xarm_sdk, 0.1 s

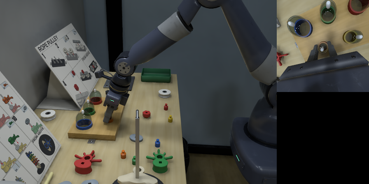R 614 -52 42, 33 -4 -94, -8 -100 1, 33. Base. Camera 424 756 558, 9 -89 -45, -100 -10 0
arm.set_servo_cartesian([613.8, -52.5, 42.3, 179.4, -19.2, -4.6])
arm.set_gripper_position(252)
base.move(0.0, 0.0, 0.0)

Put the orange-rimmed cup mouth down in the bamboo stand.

arm.set_servo_cartesian([613.9, -52.5, 42.5, 179.4, -19.2, -4.6])
arm.set_gripper_position(360)
base.move(0.1, 0.0, 0.0)
